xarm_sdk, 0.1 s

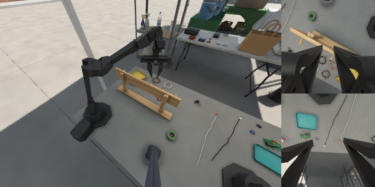R 300 -468 323, 1 4 -100, 1 100 4, 66. L 300 136 325, -23 -15 -96, -27 96 -9, 24. Camera -91 33 663, 57 27 -78, 43 -90 0
right.set_servo_cartesian([299.8, -468.3, 323.2, 177.7, 0.6, 179.5])
right.set_gripper_position(850)
left.set_servo_cartesian([299.6, 136.4, 325.0, -174.9, -15.0, -165.7])
left.set_gripper_position(303)

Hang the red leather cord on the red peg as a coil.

right.set_servo_cartesian([299.8, -468.3, 323.2, 177.6, 0.6, 179.4])
left.set_servo_cartesian([327.2, 135.2, 310.5, -176.1, -23.9, -156.5])
